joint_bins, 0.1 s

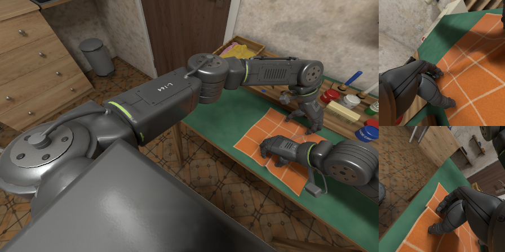R joints 74 53 -92 126 73 -43 -8, 401 -66 815, 11 4 -99, 16 99 6, 32, tips 13 1 105, 17 43 105, 3 48 105, -10 53 102, -23 54 92. L joints 81 -2 -90 46 113 -60 -62, 574 -117 823, 6 0 -100, 16 99 1, 63, tips 13 -2 105, 18 -77 106, 4 -77 105, -11 -77 102, -24 -79 90. Torso joints 624. Base. Head 34 57. Camera 112 38 1280, 44 31 -84, 57 -82 0

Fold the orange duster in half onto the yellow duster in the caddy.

128 128 128 128 128 128 128 102 128 128 128 128 128 128 128 128 128 128 128 128 128 128 128 127 128 128 127 128 128 127 199 128 128 128 128 128 128 128 128 128 128 128 128 128 128 128 128 128 128 128 128 128
